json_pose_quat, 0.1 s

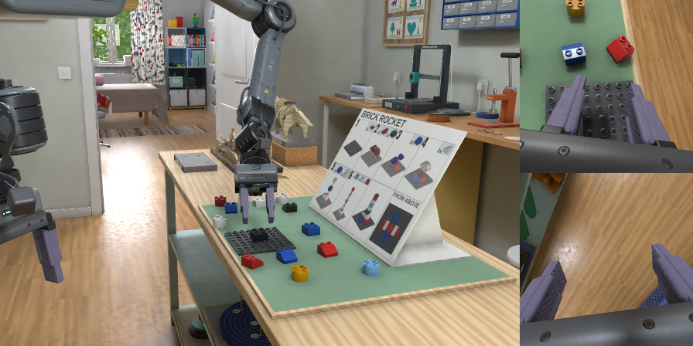R 531 -311 933, 7 10 -99, 22 -97 -8, 94. L 411 232 879, 57 -48 -67, -65 -76 -1, 44. Base. Camera 1183 -525 1235, -69 68 -23, 70 71 0
{"right": {"position": [0.531, -0.311, 0.933], "rotation": [0.047, -0.992, -0.110, -0.042], "gripper": 0.094}, "left": {"position": [0.411, 0.232, 0.879], "rotation": [0.138, 0.857, -0.317, 0.382], "gripper": 0.044}, "base": [0.000, 0.000, 0.000]}

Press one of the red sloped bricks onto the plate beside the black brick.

{"right": {"position": [0.532, -0.311, 0.933]}, "left": {"position": [0.428, 0.215, 0.887], "rotation": [0.193, 0.804, -0.435, 0.357]}}
